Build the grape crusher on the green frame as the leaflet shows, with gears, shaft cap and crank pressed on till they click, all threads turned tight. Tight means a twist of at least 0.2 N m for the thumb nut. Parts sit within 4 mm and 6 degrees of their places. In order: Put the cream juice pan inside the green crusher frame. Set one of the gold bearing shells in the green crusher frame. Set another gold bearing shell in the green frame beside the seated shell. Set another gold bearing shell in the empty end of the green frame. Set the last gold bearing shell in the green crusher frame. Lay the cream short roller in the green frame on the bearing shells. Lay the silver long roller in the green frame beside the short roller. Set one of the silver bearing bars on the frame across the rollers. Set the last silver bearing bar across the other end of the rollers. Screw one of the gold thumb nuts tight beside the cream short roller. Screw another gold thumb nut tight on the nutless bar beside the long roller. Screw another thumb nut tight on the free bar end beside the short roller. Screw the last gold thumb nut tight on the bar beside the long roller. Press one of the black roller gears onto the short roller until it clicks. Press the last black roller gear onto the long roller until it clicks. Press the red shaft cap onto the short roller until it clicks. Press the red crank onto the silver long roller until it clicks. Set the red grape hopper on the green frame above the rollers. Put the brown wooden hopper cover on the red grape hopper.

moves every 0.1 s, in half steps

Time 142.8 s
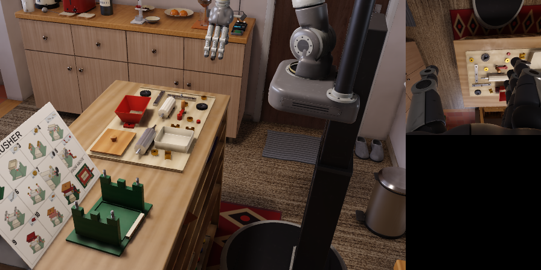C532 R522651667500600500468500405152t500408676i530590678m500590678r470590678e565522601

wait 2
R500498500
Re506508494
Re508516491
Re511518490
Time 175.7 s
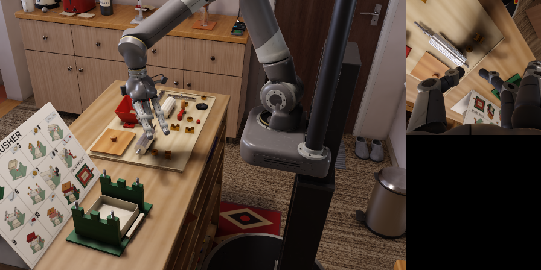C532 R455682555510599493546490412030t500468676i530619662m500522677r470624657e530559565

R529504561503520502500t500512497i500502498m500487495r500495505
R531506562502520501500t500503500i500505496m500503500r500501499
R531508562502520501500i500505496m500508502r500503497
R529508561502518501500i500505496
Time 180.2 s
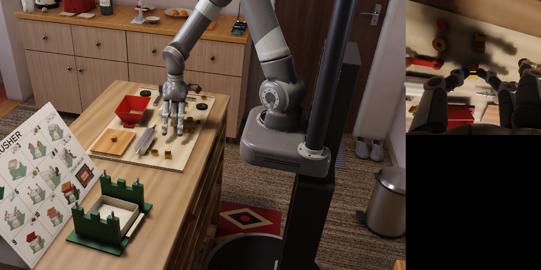C532 R478709604500600494494494400013t500480675i530604673m500517677r470600674e534562582

R500496500i500497501r500496502
R497474494i500499500
R492450482499502502500
R485436454500504500500i500497501r500499500
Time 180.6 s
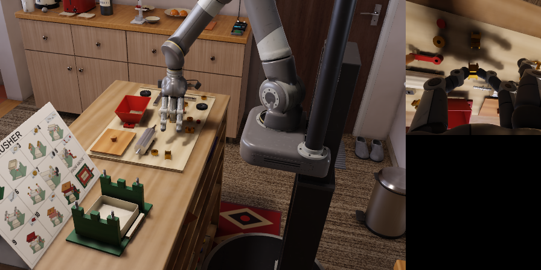C532 R477701601499600494493494400013t500480675i530602673m500517677r470597676e537560578

R476436430500504500500
R469446414500506500500i500495502r500498500
R466456408498506499500i500495502
R464464407498506499500
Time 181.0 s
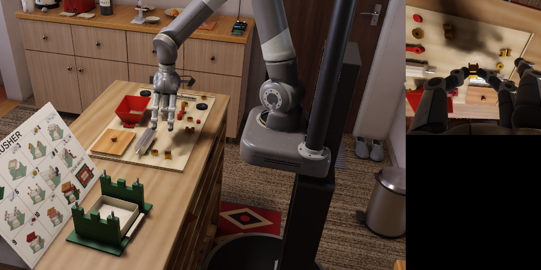C532 R471691584499600494490494401013t500480675i530597675m500517677r470594676e541555567

R463468406500506500500
R465472402499506502500
R465476402497506501500
R464478404498508499500
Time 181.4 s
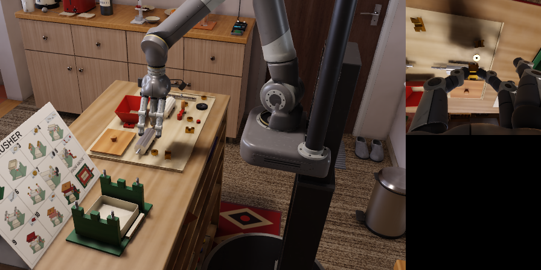C532 R463684563499600494485494401013t500480675i530595676m500517677r470594676e542554560

R462480403499508502500
R464482400499508502500
R466482401497506501500
R463486401497506501500
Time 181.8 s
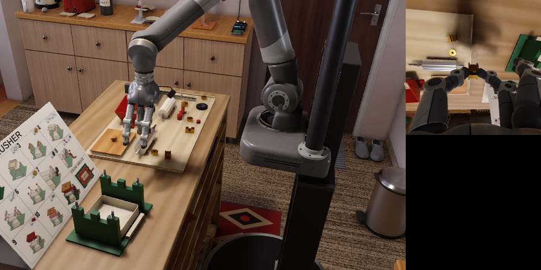C532 R455680538498600494478493403013t500480675i530595676m500517677r470594676e538555556

R463488401499506502500
R464488400499506502500
R464490400500506500500
R463494401499506502500
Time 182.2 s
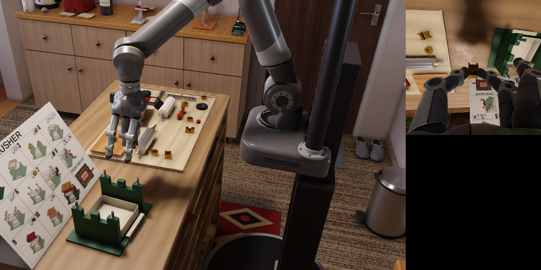C532 R447677515498600494473494404013t500480675i530595676m500517677r470594676e529558551

R463498401497506501500
R465502402497506501500
R464508407499504502500
R473514428499502502500
